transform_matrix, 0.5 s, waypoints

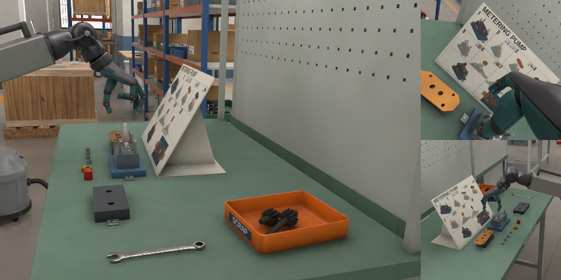R 633 433 156, 0 0 -100, 94 33 0, 69, tips 15 6 122, 24 90 123, 6 90 123, -8 32 78, -18 32 70. Base. Camera 848 -760 388, 3 96 -26, 100 -2 3
matrix: -0.332 0.943 0.001 0.633 0.943 0.332 -0.004 0.433 -0.004 -0.001 -1.000 0.156; gripper: 0.069; thumb: 0.015 0.006 0.122; index: 0.024 0.090 0.123; middle: 0.006 0.090 0.123; ring: -0.008 0.032 0.078; little: -0.018 0.032 0.070
base: 0.000 0.000 0.000

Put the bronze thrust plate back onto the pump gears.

matrix: -0.281 0.960 -0.003 0.597 0.960 0.281 0.000 0.542 0.001 -0.003 -1.000 0.129; gripper: 0.070; thumb: 0.015 0.005 0.122; little: -0.018 0.032 0.071
